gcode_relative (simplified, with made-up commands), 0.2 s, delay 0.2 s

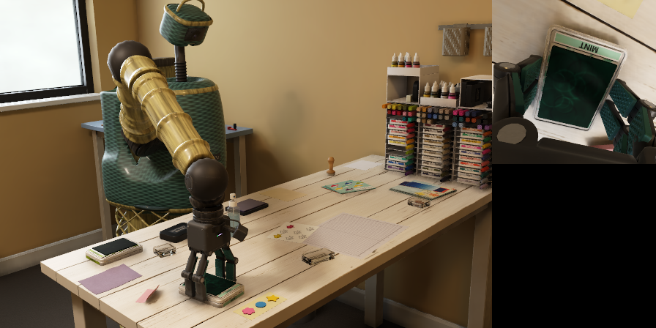R 788 -694 21, -1 0 -100, 1 -100 0, 84. Base. Camera 1506 -1471 542, -60 76 -24, 79 61 -3

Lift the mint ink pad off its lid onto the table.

G91 G1 X-15.1 Y37.8 Z5.2 A0.0 B-0.2 C-4.8 S73.6
